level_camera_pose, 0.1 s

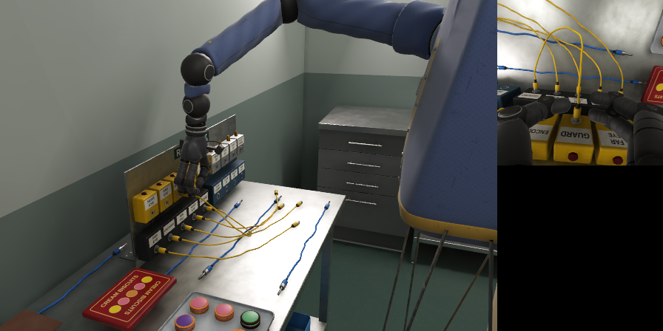R -171 499 1155, -8 100 3, -35 0 -94, 28, tips 0 -26 159, 15 24 160, -15 24 160. Base. Camera 689, -1 35 94, 100 2 0
R457625539492600503465500406028t500500500i500500500m500500500 B500500500

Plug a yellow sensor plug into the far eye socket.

R468620537493600503460500408028m500501500
